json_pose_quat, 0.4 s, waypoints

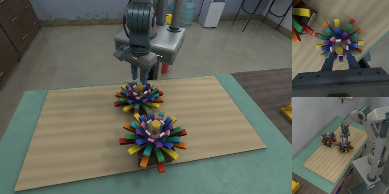R 450 146 155, 0 0 -100, -26 -96 0, 36. Base. Camera 866 318 545, -64 -22 -74, -36 93 4
{"arm": {"position": [0.450, 0.146, 0.155], "rotation": [0.002, -0.991, 0.133, 0.000], "gripper": 0.036}, "base": [0.000, 0.000, 0.000]}

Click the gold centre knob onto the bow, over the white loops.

{"arm": {"position": [0.407, 0.129, 0.216], "gripper": 0.060}}
